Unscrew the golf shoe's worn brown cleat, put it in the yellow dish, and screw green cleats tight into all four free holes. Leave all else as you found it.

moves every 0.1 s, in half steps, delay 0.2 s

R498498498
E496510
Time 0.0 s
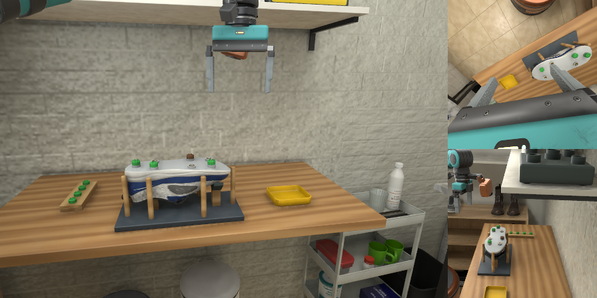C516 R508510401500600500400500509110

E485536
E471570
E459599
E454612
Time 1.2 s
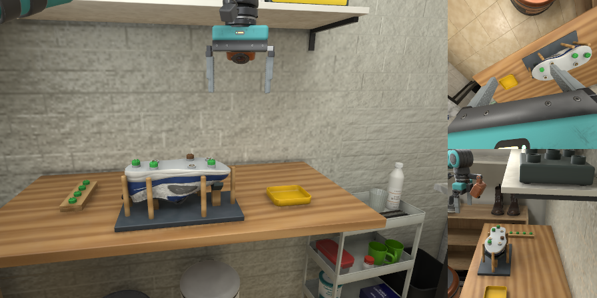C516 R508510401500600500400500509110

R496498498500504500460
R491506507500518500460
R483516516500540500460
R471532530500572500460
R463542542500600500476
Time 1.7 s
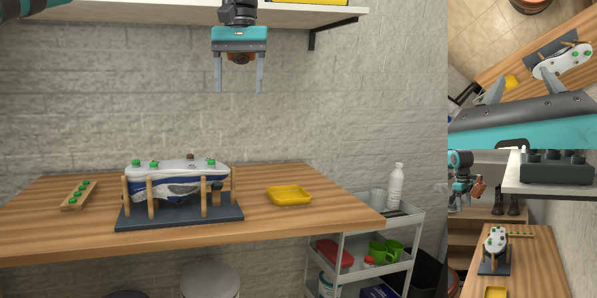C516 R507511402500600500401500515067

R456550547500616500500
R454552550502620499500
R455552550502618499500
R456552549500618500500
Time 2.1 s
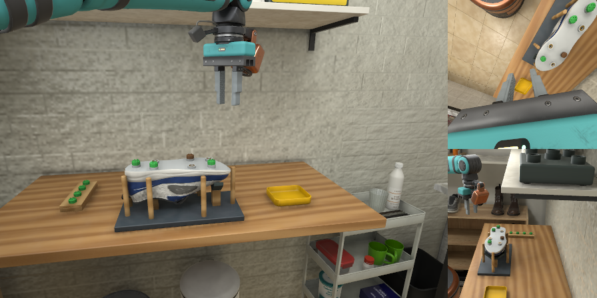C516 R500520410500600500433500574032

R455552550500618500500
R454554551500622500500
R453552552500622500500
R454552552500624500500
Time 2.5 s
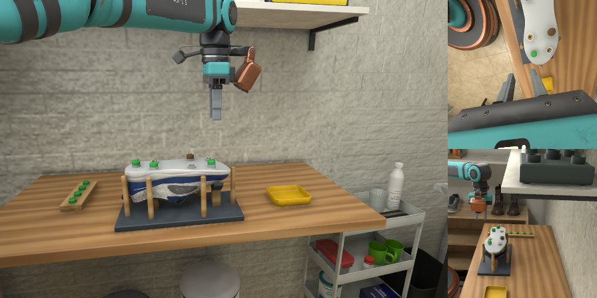C516 R494529418500600500490500600032

R455554551500624500500
R453554551500624500500
R454554551502624499500
R456552550500620500500
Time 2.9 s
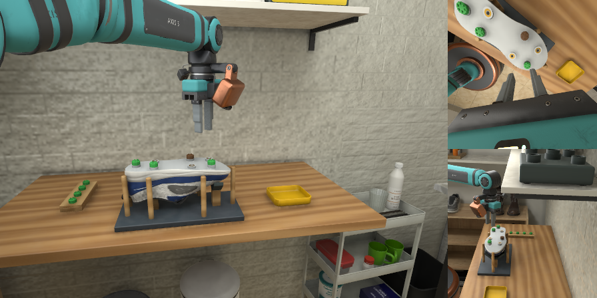C516 R486539428500600499561500579032

R459548547500612500500
R467538538502590501500
R474526526502566501500
R484514514502538500500
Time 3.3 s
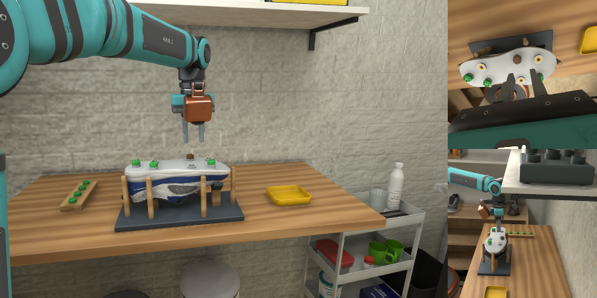C516 R478548437500600499598500519032

R494506506500518500500
R498500500
hold
hold
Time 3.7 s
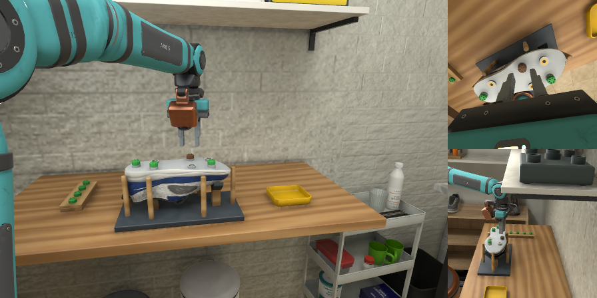C516 R476551440500600500600500495032

hold
hold
R498496496
R498494496
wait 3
R500516500
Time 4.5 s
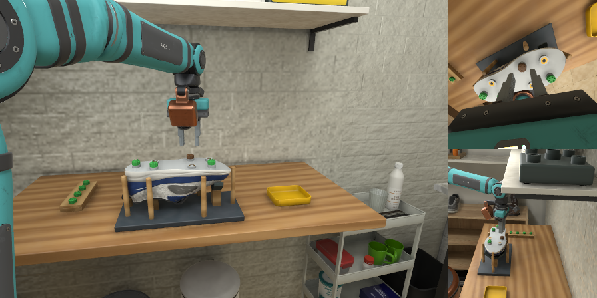C516 R475551440500600500600500496032

R500534502
R500544502
R500538500
R500526498
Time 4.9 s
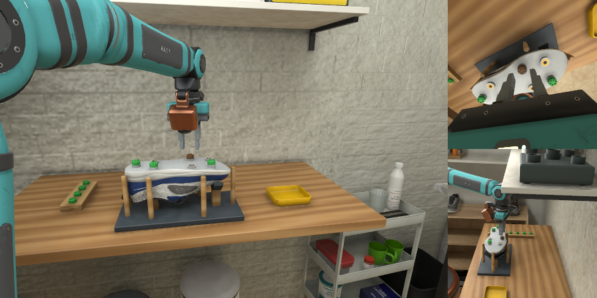C516 R476555440500600500600500496032

R500518498
hold
R498502498
hold
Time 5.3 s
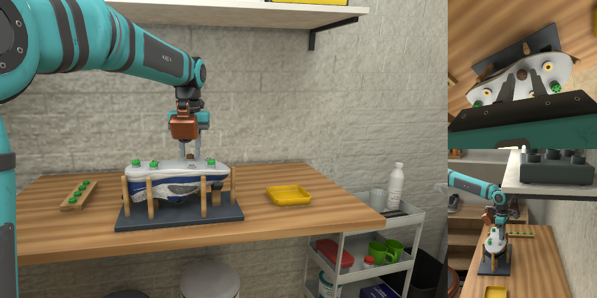C516 R476560440500600500600500496032

R498498498500500500468
hold
hold
hold
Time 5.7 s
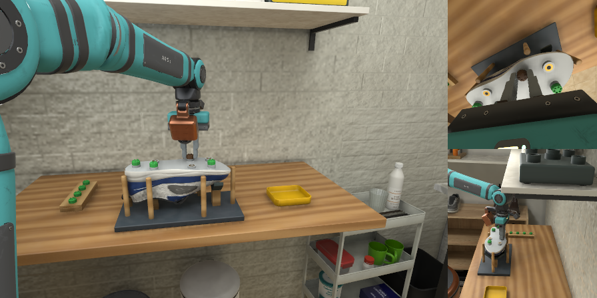C516 R476560440500600500600500496020

R500498498502476500500
R500498498500430500500
R500498498500390500500
R500498498500368500500
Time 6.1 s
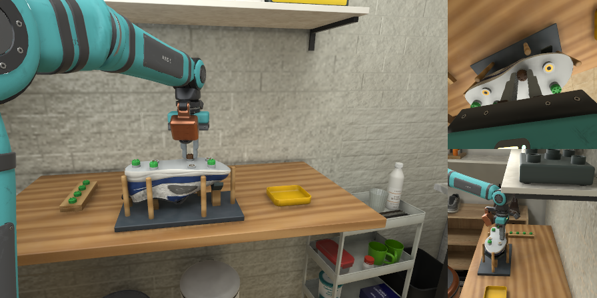C516 R476560440500600500599500510020

R501498498502364501500
R498498499500364500500
R498498499500364500500
R499498498500364500500
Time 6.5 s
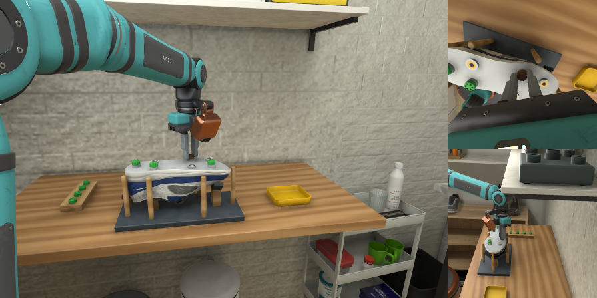C516 R476560440500600500561500579020

R499498498500364500500
R500498498502364500500
R500498498502364500500
R498498498502364500500
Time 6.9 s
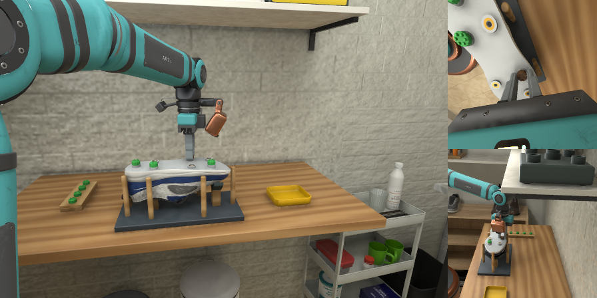C516 R476560440500600499482501598020

R499498497500364500500
R499498497500364500500
R500498497500364500500
R499498498500364500500
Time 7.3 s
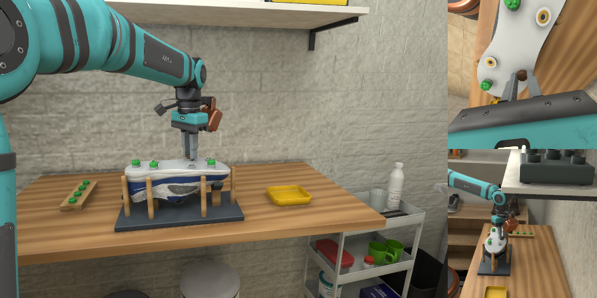C516 R476560440500600500415500552020

R499498498502364499500
R500498498502364500500
R500498498502364500500
R501500498501364498500
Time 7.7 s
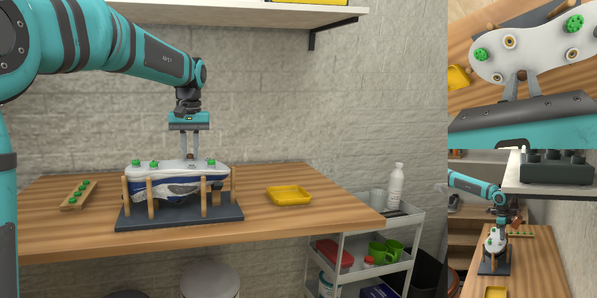C516 R475560440500600500404500472020

R501500498501364498500
R500500497500364500500
R500498497500364500500
R499500498500364500500
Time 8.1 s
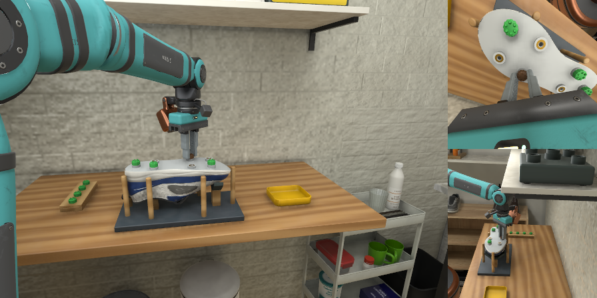C516 R475560440500600500457500410020

R500500498502364500500
R500500498500364500500
R500498498500364500500
R501500498500362500500
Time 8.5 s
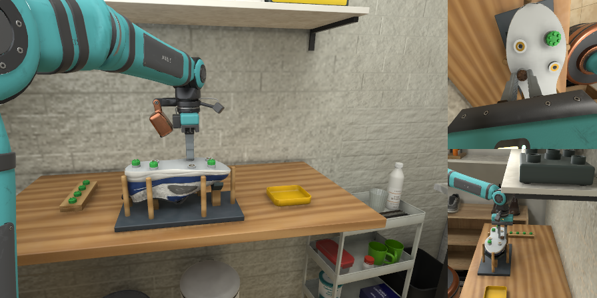C516 R475560440500600500528500404020

R501500498502388501500
R501500499501432501500
hold
hold
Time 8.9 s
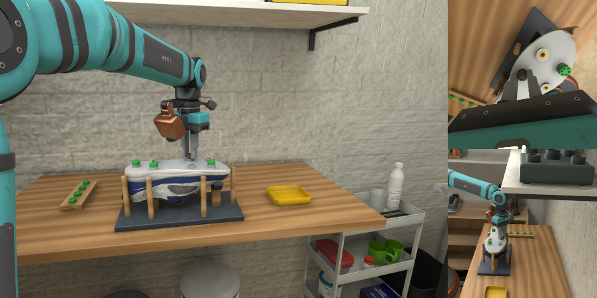C516 R476560440500600500587500450020

hold
R499500498500502500512
hold
hold
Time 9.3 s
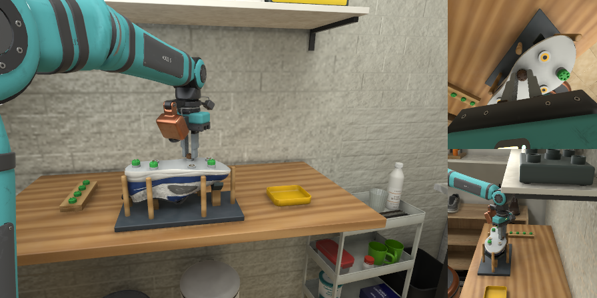C516 R476560440500600500590500455021

R499496498
R499496498502508499500
R499496498502546499500
R499498498500590500500
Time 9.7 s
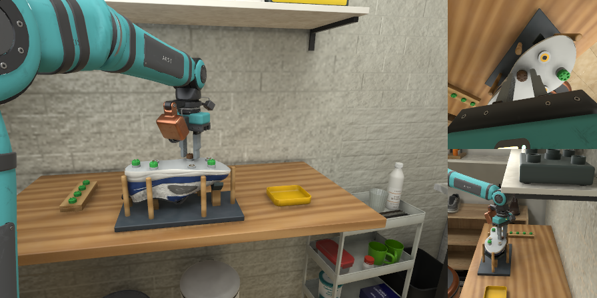C516 R476560440500600500589500454032

R499498498500624500500
R499498498500634500500
R498496499500636500500
R499496497500636500500
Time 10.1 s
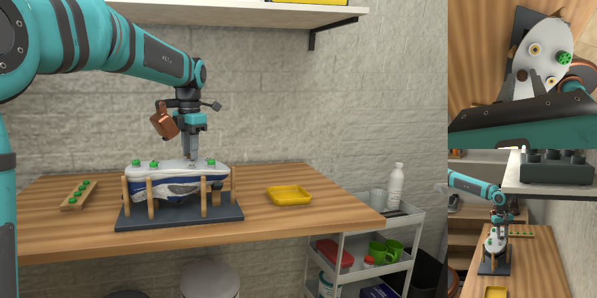C516 R476560440500600500544500410032

R500498498500636500500
R500498498502636500500
R500498498502636500500
R499496498502636499500
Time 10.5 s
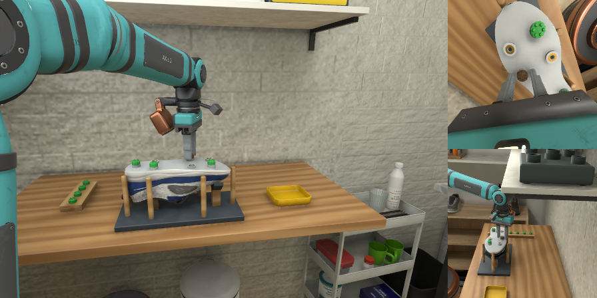C516 R476560440500600499463500407032

R499498498500636500500
R499498499500636500500
R498498499500636500500
R499496497500636500500
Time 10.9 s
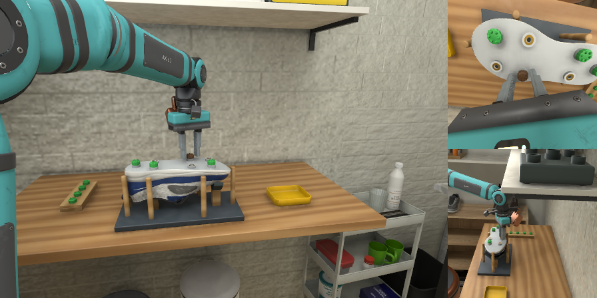C516 R476560440500600500410500456032

R498496498500638500500
R500498498500638500500
R499498498499636498500
R499498498499636498500
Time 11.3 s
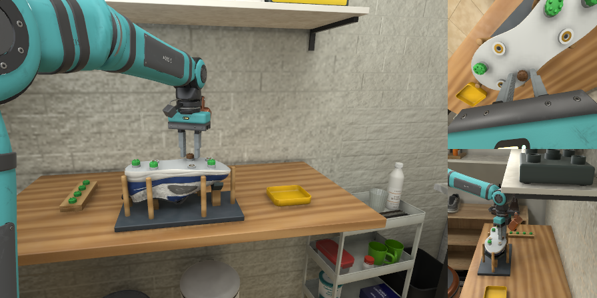C516 R476560440499600500412500547032

R499498498500636500500
R498498499501636498500
R499498497501636498500
R499496498500636500500
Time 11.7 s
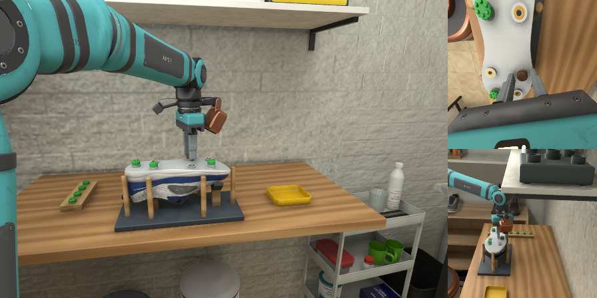C516 R476560440500600500466500594032

R498496498500636500500
R500498498500636500500
R499498498500636500500
R499498498500636500500
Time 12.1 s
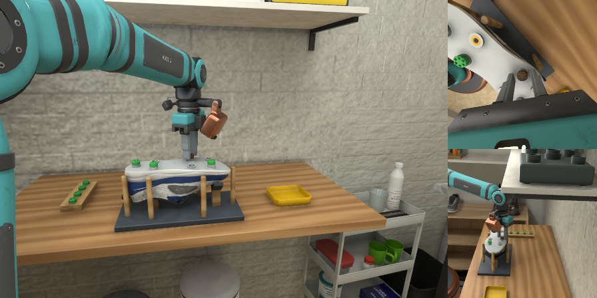C516 R476560440500600500556500583032

R499496499500636500500
R498498499499628502500
R499498497500590500500
R500498498500546500500
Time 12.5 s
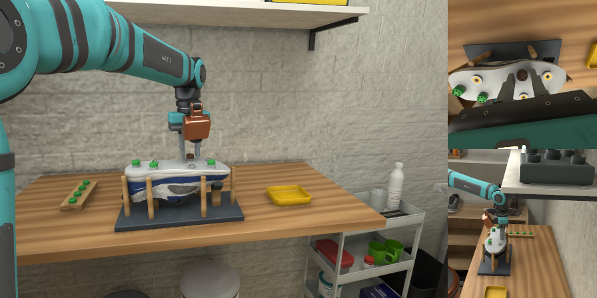C516 R476560440500600500597500525032

hold
R500498498500500500468
hold
hold
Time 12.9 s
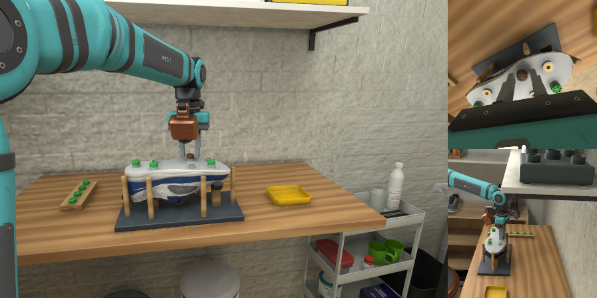C516 R476560440500600500600500495022

R500498498500500500500
R500498498500492500500
R500498498500454500500
R500498498500410500500
R500498498500376500500
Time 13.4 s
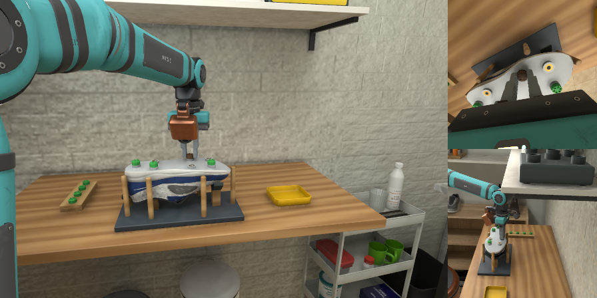C516 R476560440500600500600500498020

R500498498500366500500
R499498497501364498500
R499498497501364498500
R500498497501364499500
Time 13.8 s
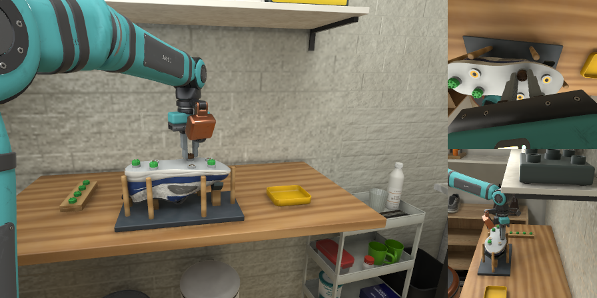C516 R476560440499600500582501557020

R499498498500364500500
R499498498500364500500
R500498498502364500500
R500498498502364500500
